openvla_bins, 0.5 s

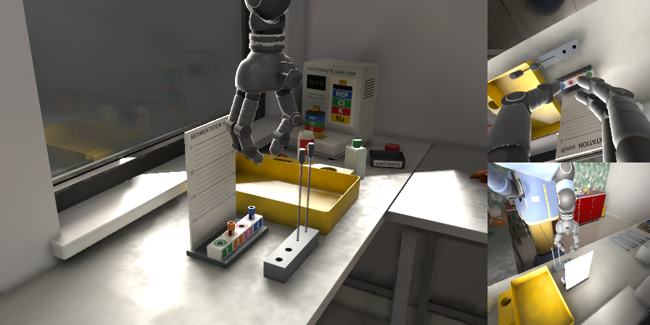R 38 -27 848, 0 93 37, -86 19 -48, 28, tips 0 -26 176, 15 25 179, -15 24 178. Camera 500, -1 -94 -35

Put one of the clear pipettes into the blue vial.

178 103 111 125 142 134 47 128 128 128 128 128 128 128 128 128
